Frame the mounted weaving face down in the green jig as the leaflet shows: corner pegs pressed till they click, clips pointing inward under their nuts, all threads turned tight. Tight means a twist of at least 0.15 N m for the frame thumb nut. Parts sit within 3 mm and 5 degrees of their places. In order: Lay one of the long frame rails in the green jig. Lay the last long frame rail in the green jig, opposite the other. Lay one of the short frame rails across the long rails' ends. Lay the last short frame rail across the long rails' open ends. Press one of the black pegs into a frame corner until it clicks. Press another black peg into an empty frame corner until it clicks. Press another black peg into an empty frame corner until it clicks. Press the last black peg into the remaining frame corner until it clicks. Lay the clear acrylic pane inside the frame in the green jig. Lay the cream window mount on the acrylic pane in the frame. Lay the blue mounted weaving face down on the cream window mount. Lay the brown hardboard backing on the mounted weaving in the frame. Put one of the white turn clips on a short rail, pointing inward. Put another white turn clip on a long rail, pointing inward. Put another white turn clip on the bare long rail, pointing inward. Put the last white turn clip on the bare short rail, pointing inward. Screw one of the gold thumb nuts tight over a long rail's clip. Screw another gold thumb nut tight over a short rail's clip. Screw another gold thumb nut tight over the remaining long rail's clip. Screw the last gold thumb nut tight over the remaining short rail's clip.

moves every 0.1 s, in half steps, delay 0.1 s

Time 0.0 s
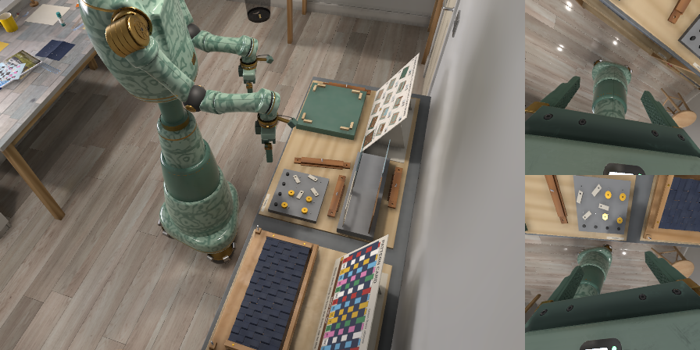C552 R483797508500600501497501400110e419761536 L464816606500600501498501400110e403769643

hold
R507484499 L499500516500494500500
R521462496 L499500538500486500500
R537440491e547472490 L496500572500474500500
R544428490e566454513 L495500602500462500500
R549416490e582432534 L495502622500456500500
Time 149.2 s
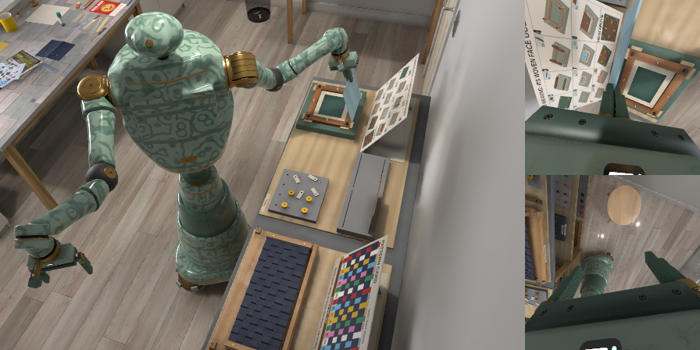C552 R340785383501600500402501481110e358756448 L566813613540591495414540531001e484797594

L456556606490500473500e455526486
L456554603490500473500e465512496
L459562595491500477500e466500509
L468566578493500482500e465488524
L479560550496500487500e469488523
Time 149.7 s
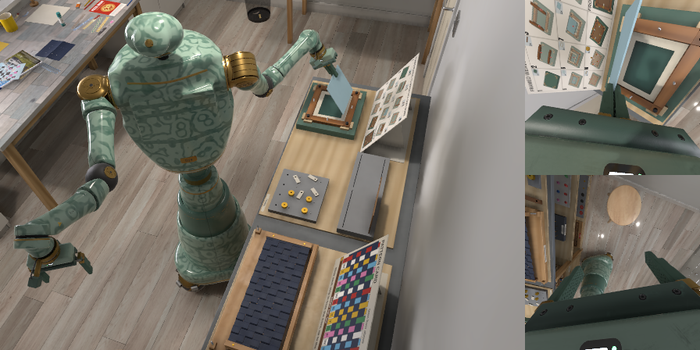C552 R340784383501600500402501481110e358756448 L556829638558580487424559527001e474799595

L492544523
L499524504
L501508499
hold
hold
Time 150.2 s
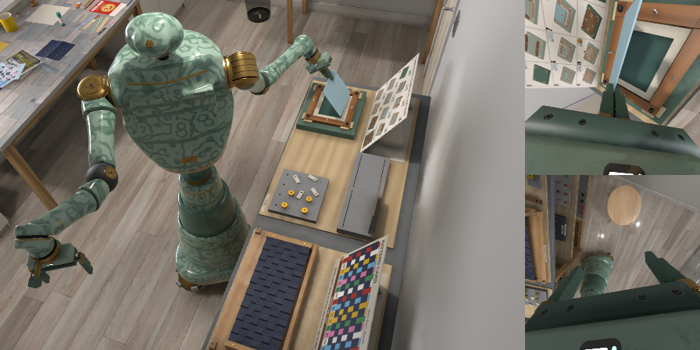C552 R340784383501600500402501481110e358756447 L555835641560579487426561527001e472798596

hold
hold
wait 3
L501508501499500499500
L503518500
L506524500500500497500
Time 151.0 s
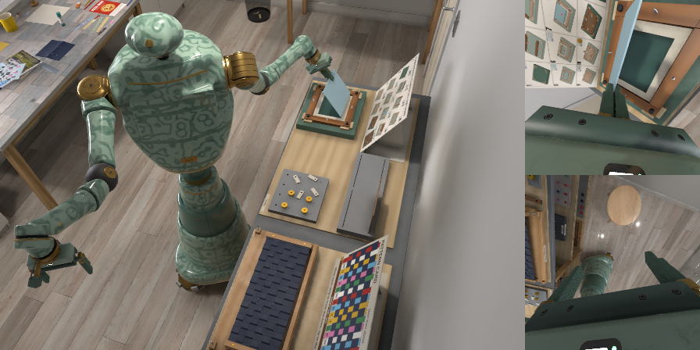C552 R340784383501600500402501481110e358756448 L555837641561578486426562526001e472798596

L507522499
L506516497
L504510499
L504504504
L503502508500498500500
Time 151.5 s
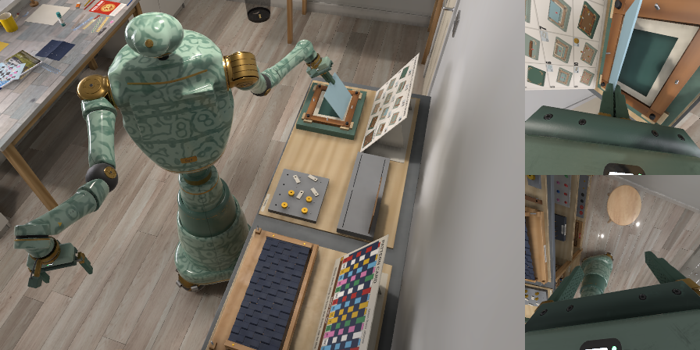C552 R340784383501600500402501481110e358756448 L557841641561578486427562527001e474799595

L503502503501496499500
L501504493504496499500
L501504487507496499500
L503504489504496499500
L503502494501498499500
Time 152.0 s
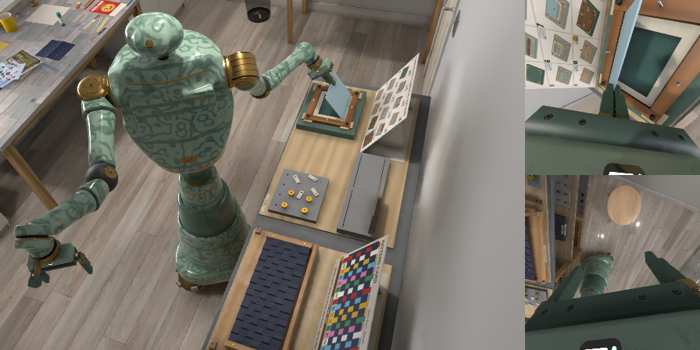C552 R340785383501600500402501481110e358756448 L557842640563578491426562526001e473801592

hold
L500500500
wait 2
L500500500500500500540
L500500500500500500540
L500500500500500500540
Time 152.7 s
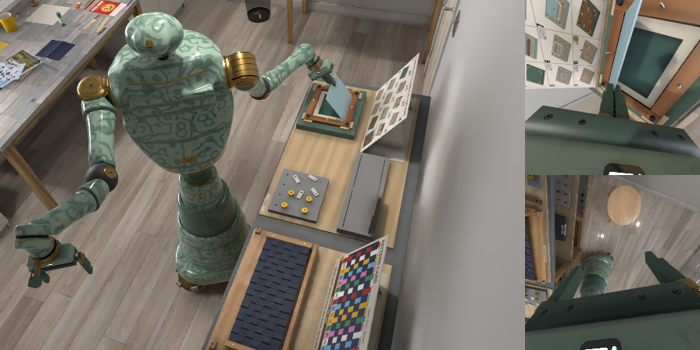C552 R340784383501600500402501481110e358756448 L557842639563578491426562526019e472801592

L500500500500500500526
hold
hold
L496504501
L490516504500500503500
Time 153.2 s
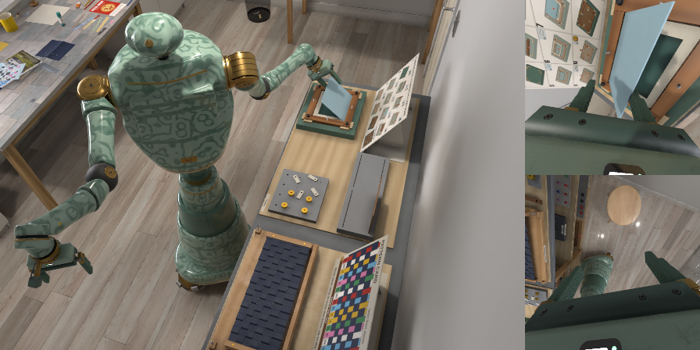C552 R340784383501600500402501481110e358756448 L557842639563578491426562526060e472801592

L482532507503502508500
L477544509504502516500
L476552510503502523500e514494506
L479556507504504530500e527488510
L484552504504504533500e533482513
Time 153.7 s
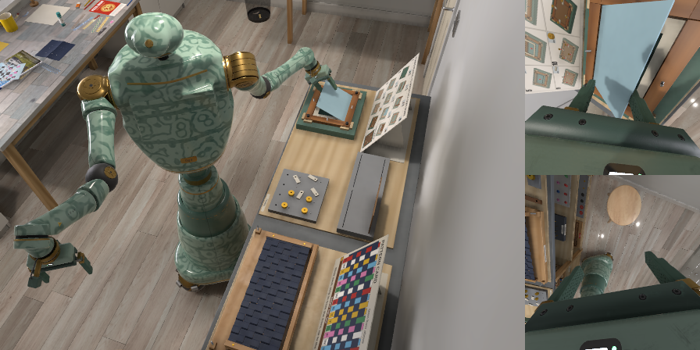C552 R340785383501600500402501481110e358756447 L552854641549587492418549529060e475800593

L487544504506502534500e540478514
L490536504506502537500e544476513
L493528504506502534500e548472514
L493520504503502528500
L493512504500502523500
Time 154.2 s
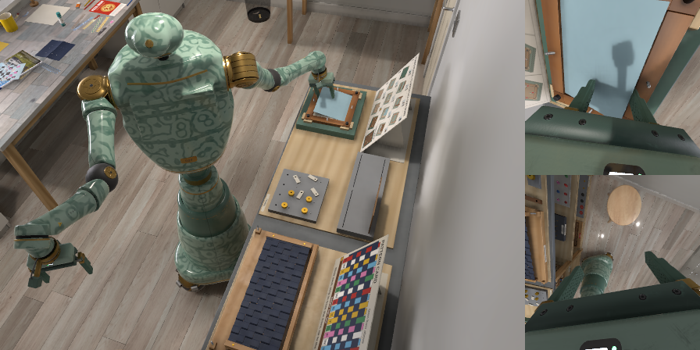C552 R340784383501600500402501481110e358756447 L550863642521598495408522533060e486793597

L492506503500500514500
L492500503501500507500
L492494503501500507500
L492486503504500510500
L496484501504500510500
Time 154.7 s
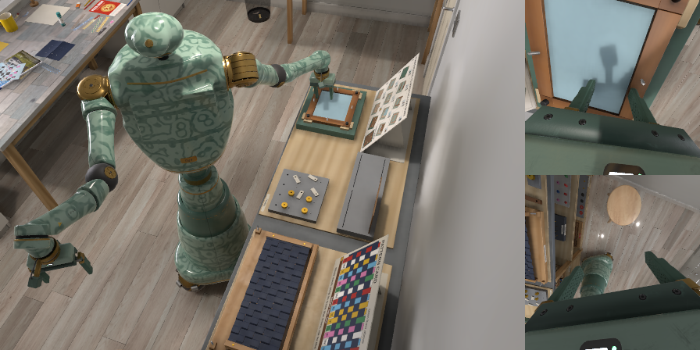C552 R340784383501600500402501481110e358756448 L548863643511599497406512533060e489791598

L499490501503500508500
hold
hold
L499500499
hold
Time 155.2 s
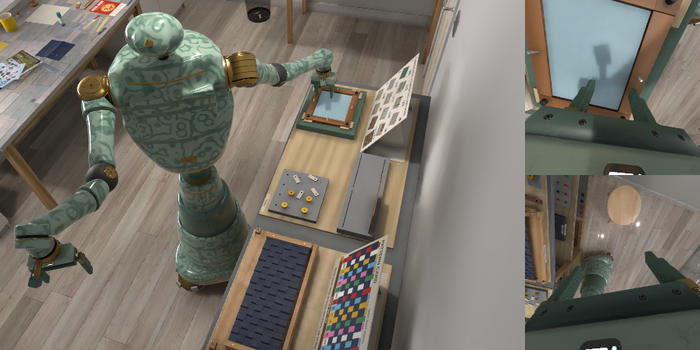C552 R340784383501600500402501481110e358756448 L547862643508600498406508533060e490790598

hold
hold
L500482500
L501462493500500500497
L508448463
L517446426501500501500e477542466
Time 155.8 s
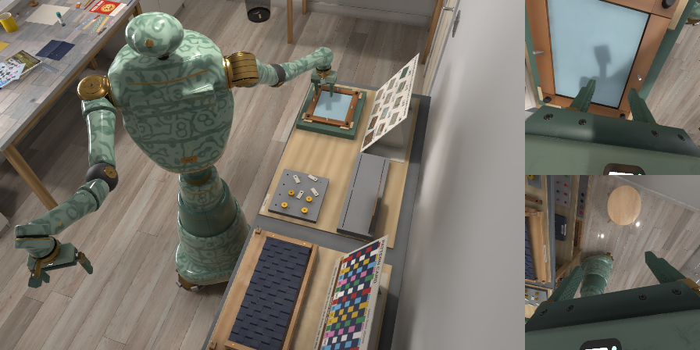C552 R340784383501600500402501481110e358756448 L548857642508600498406508533057e486793597

L525458398e487550451
L529472380501500501495e496548442
L529480371501500501500e501542439
L531480373501500501500e510536436
L531480370501500501500e518532433
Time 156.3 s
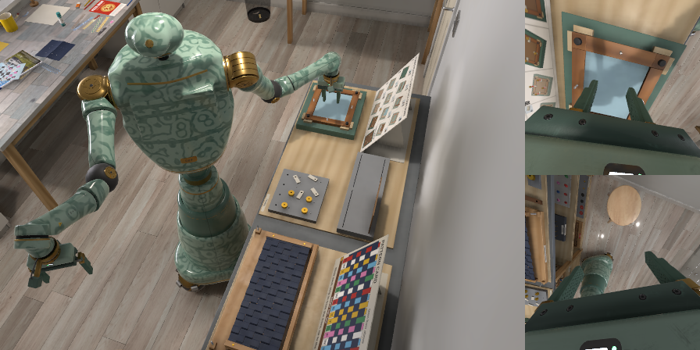C552 R340784383501600500402501481110e358756448 L554847613508600501406507533052e484805582

L531480373503500503495e524526433
L529478371e528520429
L531478370501500501497e531516424
L531478370501500501500
L531478373501502501497
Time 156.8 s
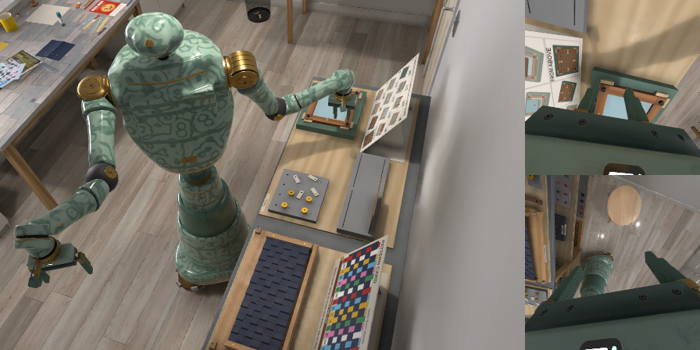C552 R340784383501600500402501481110e358756448 L562842580507600504406505533044e491810563

L529478374501502501500
L531478373501500501497
L529478371503500503500
L529478374504500501497
L528478375
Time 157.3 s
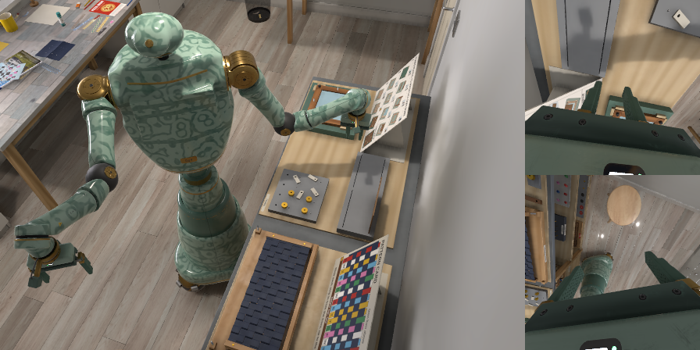C552 R340784383501600500402501481110e358756448 L569836547505600507406502533035e500808542

L529476374501500499497
L528478375503500500500
L529478374501500501497
L528478373501500501500
L527480374
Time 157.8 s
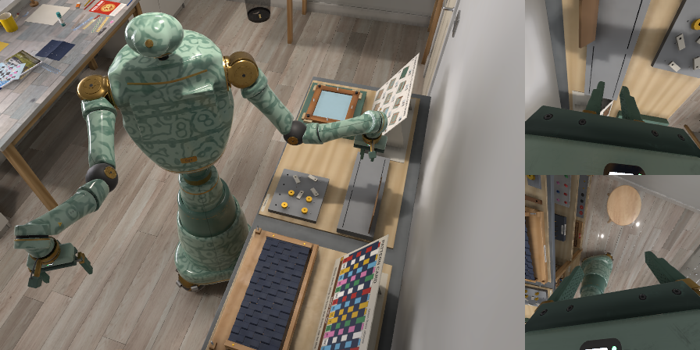C552 R340785383501600500402501481110e358756448 L577831513504599510405501533029e509798524

L525490381501500499500
L524502394
L515520433500500500500
L507532473499500499497
L500524494
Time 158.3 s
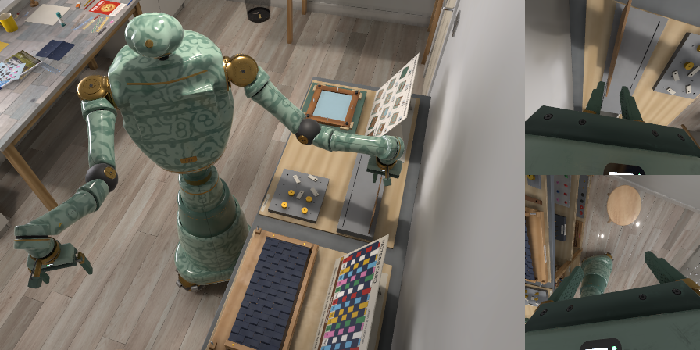C552 R340785383501600500402501481110e358756448 L583832489503599513405499532029e517787516

L499510501
hold
hold
hold
hold
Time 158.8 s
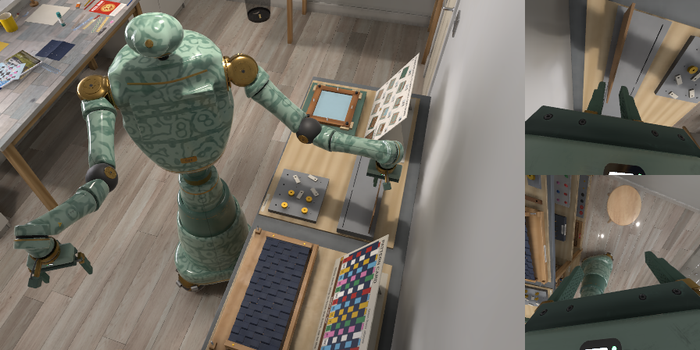C552 R340785383501600500402501481110e358756447 L583834488504599512405500532026e517788517

hold
L499510501
L499522501499500501500
L500538503
L501550501
L500546503
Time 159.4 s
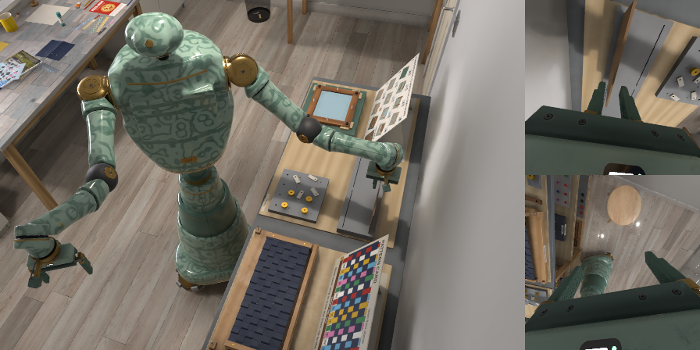C552 R340785383501600500402501481110e358756448 L583840489504599511405500532026e518788519

L500530503
L500514500
hold
hold
L499498501500500500474
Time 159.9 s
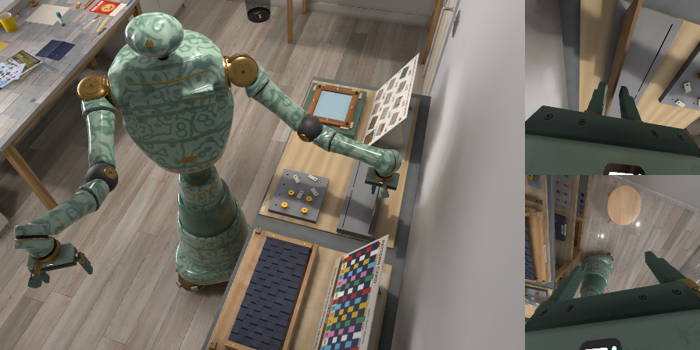C552 R340784383501600500402501481110e358756447 L583846489504599511405500532026e518788519

hold
hold
hold
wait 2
L500480500
L500458500
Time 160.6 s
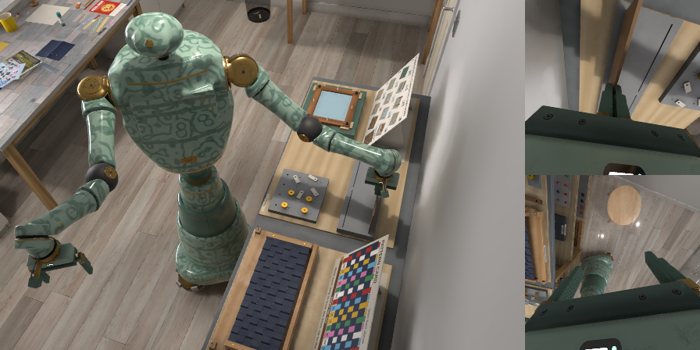C552 R340785383501600500402501481110e358756447 L583845489504599511405500532003e518788519

L499428504
L496410518499500499500
L492424551497500494500
L486448588496500490500
L479476615497500489500
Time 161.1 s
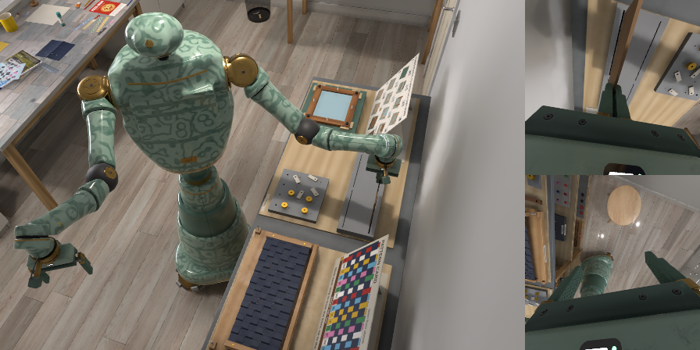C552 R340785383501600500402501481110e358756447 L581828495507599509406504533003e512794520

L478494624497498489500
L476502626496498487500e458552571
L476504629496500487500
L478504627496500487500
L476504629496500487500
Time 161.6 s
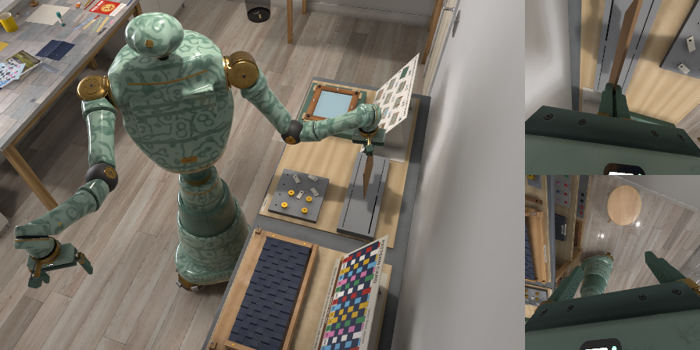C552 R340785383501600500402501481110e358756447 L576826527519598504407517532003e501807538

L476502626496500487500
L476502626494500486500
L478500624494500486500
L475500627494500486500
L476500626494500486500
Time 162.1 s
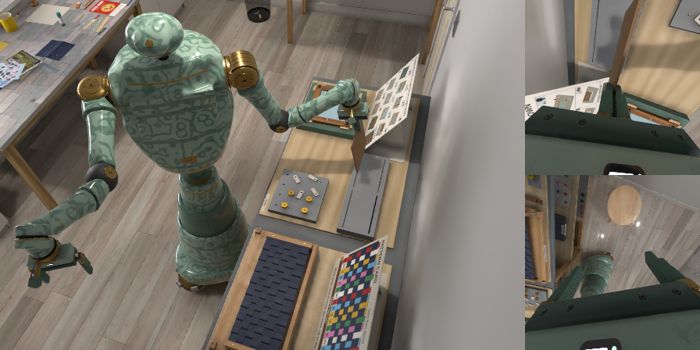C552 R340784383501600500402501481110e358756447 L570827560532595499410530531003e488812561

L478502624496500484500e452498562
L476502623497500486500e456496552
L475502625494500486500e461492551
L476500623494498486500e466488548
L476500626494498486500e473486547
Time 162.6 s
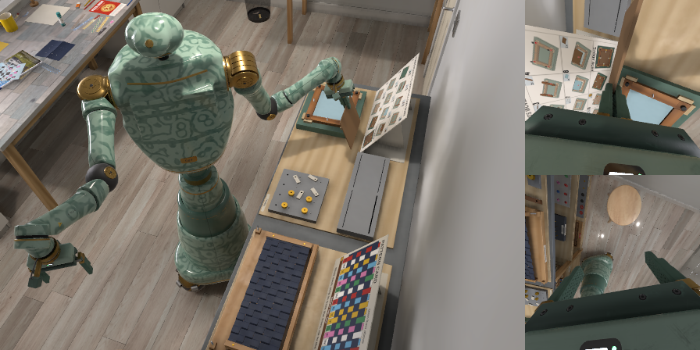C552 R340785383501600500402501481110e358756447 L564827592544590493415544530003e477810576

L475500625494500486500e479482544
L476500623494500486500e487478544
L476500623497500486500e492474545
L476504620497500486500
L478514613496500487500e486462559
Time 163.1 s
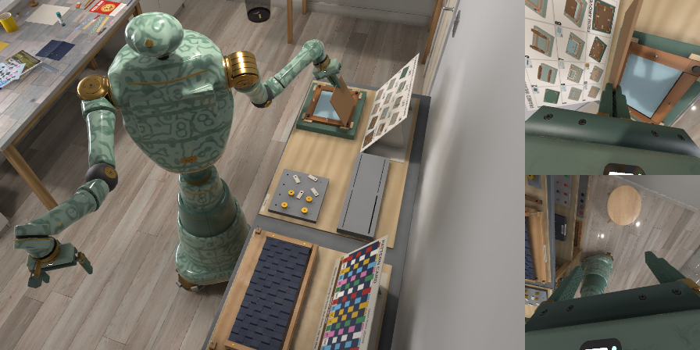C552 R340784383501600500402501481110e358756448 L558827625555583489422555528003e474803589

L480526596494498489500e479458561
L486536559e485474535
L493538524500498497500
L499526501
hold
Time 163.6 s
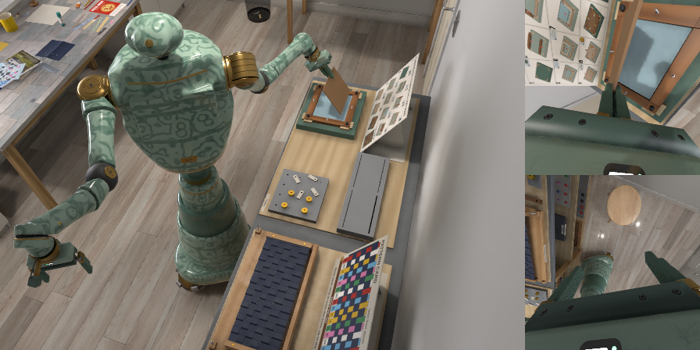C552 R340784383501600500402501481110e358756447 L554835642561578487426562526003e472798596

hold
hold
hold
L501500499
hold
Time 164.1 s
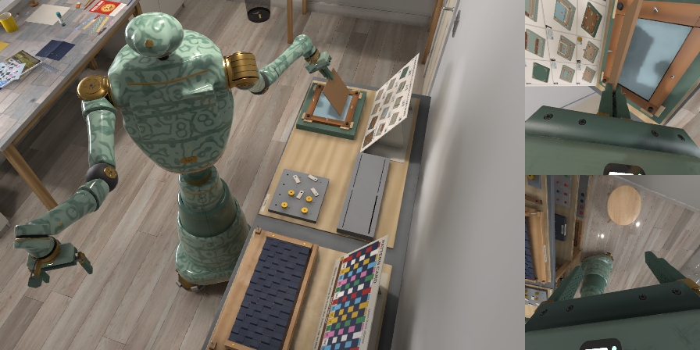C552 R340784383501600500402501481110e358757447 L554835642560579487425561526003e472798596

hold
hold
L503506497499502499500
L507516496
L508520497
L507520499
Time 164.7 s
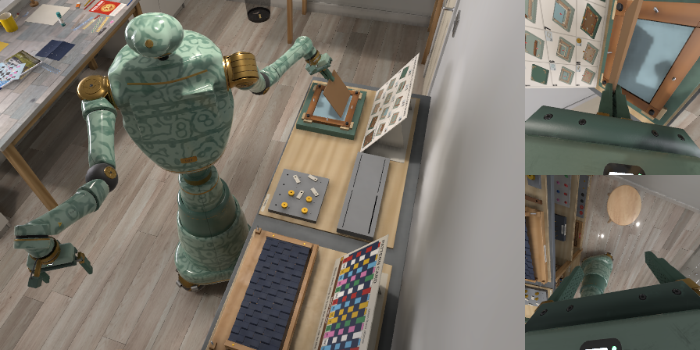C552 R340784383501600500402501481110e358757447 L556838641561578486426562526003e473798596

L504514499
L503510500
L504504504
L504500507
L503500503504498499500
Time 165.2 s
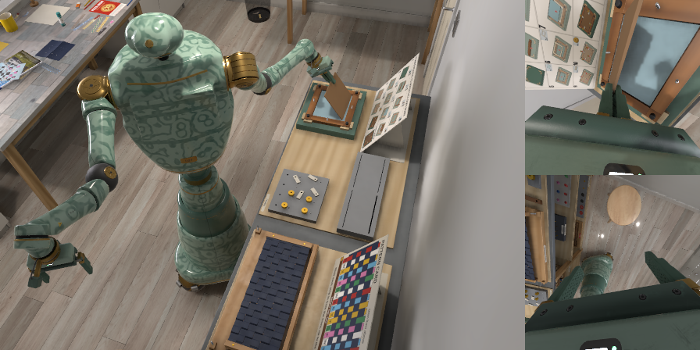C552 R340784383501600500402501481110e358757447 L557840642560578486426562526003e475798596

L501502493506494497500
L501504487506494497500
L503502489
hold
L501500499
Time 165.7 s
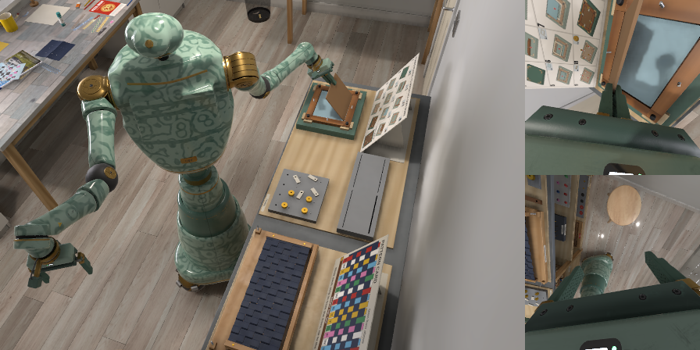C552 R340784383501600500402501481110e358757447 L558841640562578491426562526003e473801593

hold
hold
L501500499501500499540
L501500499501500499540
L500500500500500500536
hold
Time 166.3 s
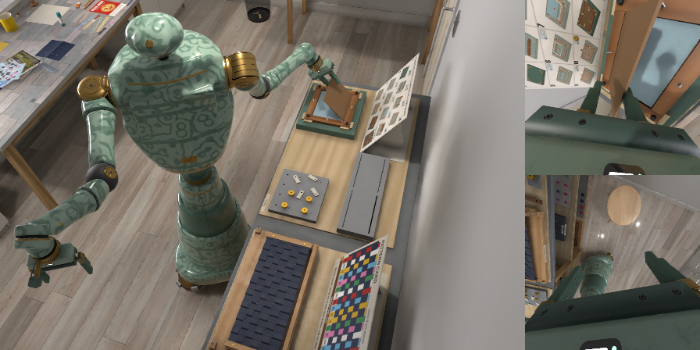C552 R340784383501600500402501481110e358757447 L558841640562578492426562526057e473801592

hold
hold
L494506503
L489520506500500503500
L482534507503500508500
L477544509504502516500e507498499
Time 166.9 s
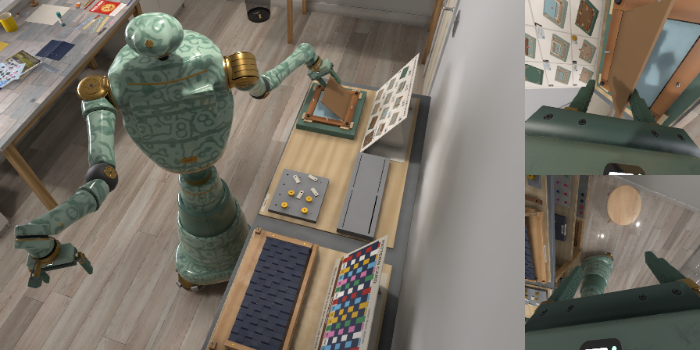C552 R340784383501600500402501481110e358757447 L556844640561579491425561526060e472801593

L477552509503502523500e517494503
L480558506503502528500
L483556506506502534500
L489546506507504535500
L490536504506502534500
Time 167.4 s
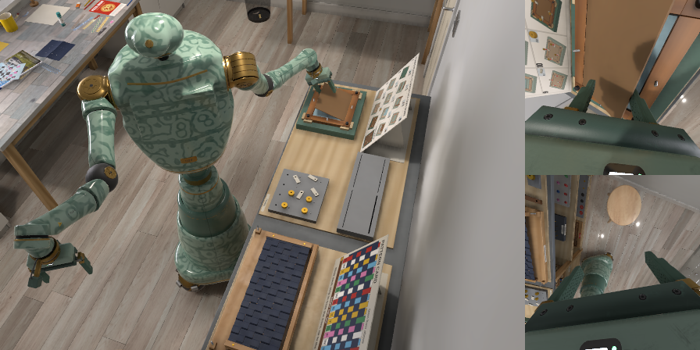C552 R340784383501600500402501481110e358756447 L551858642540591494414540530060e479797595

L492528503506502534500
L493520501503502531500
L494510503500502523500
L494504503500500514500
L492500503
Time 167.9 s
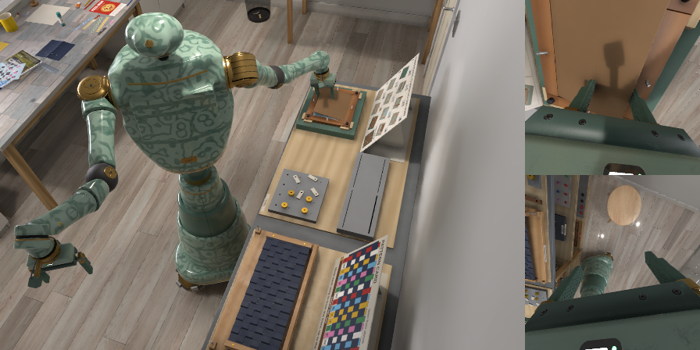C552 R340784383501600500402501481110e358756447 L549864643516599496407516533060e489791598

L492496503500500506500
L492488503503500508500
L497484503504500510500
L499490501503500508500
hold
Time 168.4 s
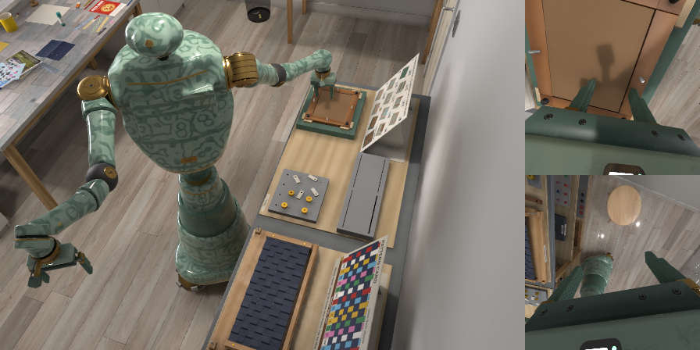C552 R340784383501600500402501481110e358757447 L548862643509600498406509533060e490790598

L500498500500500503500
hold
hold
hold
L500484500
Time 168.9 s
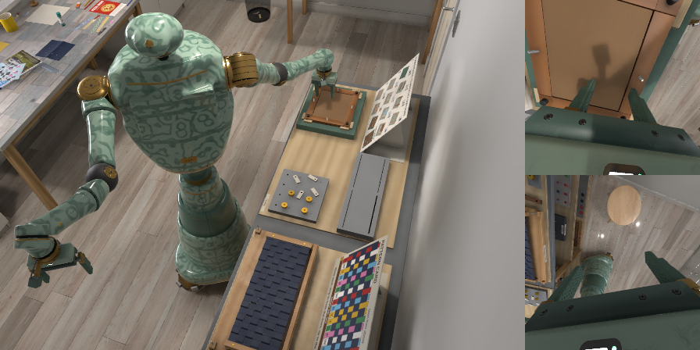C552 R340784383501600500402501481110e358757447 L548862643507600498406507533060e491789598

L499466496
L493450476500502500500e466528489
L487442448501502501500e455544475
L480454415500504503500e449556458
L474472393500506503500e450560445
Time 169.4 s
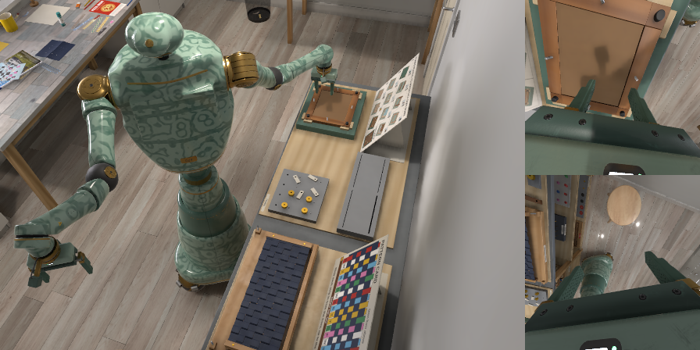C552 R340784383501600500402501481110e358757448 L546851636507600499406507534060e481798593

L471484384499506504500
L473486380499506504500
L473484380499504504500
L473484380499504504500
L473484383499506504500e460516480
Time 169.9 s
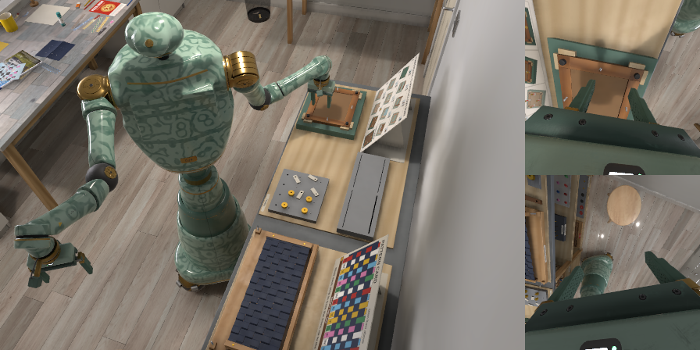C552 R340784383501600500402501481110e358757448 L539846606505600500408504538060e470810579

L474484381499506504500e452492526
L471484381499506504500e458470557
L470484383497504506500e475462562
L470484386497504506500e497470548
L473486391496504504500e514476537
